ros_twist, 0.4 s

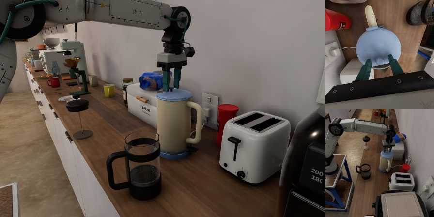R 884 -9 262, -2 7 -100, -98 -22 0, 48. Camera 439 -586 436, 54 77 -34, 81 -58 -2

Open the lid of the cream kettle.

twist: {linear: {x: 0.001, y: -0.001, z: -0.001}, angular: {x: 0.00, y: 0.00, z: 0.00}}
gripper: {position: 0.023}
